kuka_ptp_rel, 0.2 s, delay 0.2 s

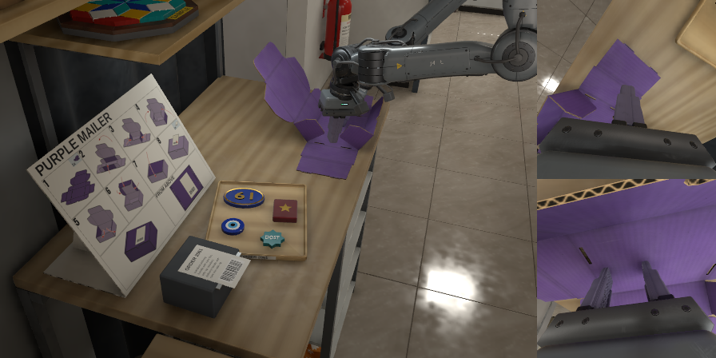R joints 10 4 -62 64 9 -53 48, 373 22 19, 33 4 -94, -12 99 0, 50. L joints -18 10 0 99 -28 -72 -23, 330 266 94, 11 1 -99, 80 59 9, 0. Torso joints 759. Base. Camera 16 1374 771, 33 -74 -58, -91 -41 1

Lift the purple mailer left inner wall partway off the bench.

R: PTP_REL {A1 -0.02, A2 0.04, A3 0.00, A4 0.05, A5 0.00, A6 -0.02, A7 0.00}
R: GRIP(49.9)
L: PTP_REL {A1 3.55, A2 4.33, A3 -1.88, A4 -8.00, A5 -3.42, A6 3.77, A7 -6.40}
L: GRIP(0.1)
